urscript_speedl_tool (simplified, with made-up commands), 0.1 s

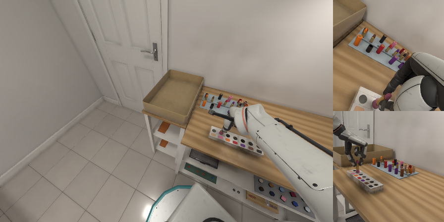R 319 523 339, 3 100 4, 55 -5 83, 1, tips 22 50 176, 23 81 178, 10 64 89, -14 61 79, -31 59 72. Base. Camera 611, 0 75 66, 100 0 0

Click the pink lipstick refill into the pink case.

speedl(in_tool([0.002, -0.004, 0.019, 0.00, 0.00, 0.00]), a=5)
rq_move(255)
set_thumb([0.000, 0.000, 0.000])
set_index([0.000, 0.000, 0.000])
set_middle([0.000, 0.000, 0.000])
set_ring([0.000, 0.000, 0.000])
set_little([0.000, 0.000, 0.000])
set_base([0.000, 0.000, 0.00])
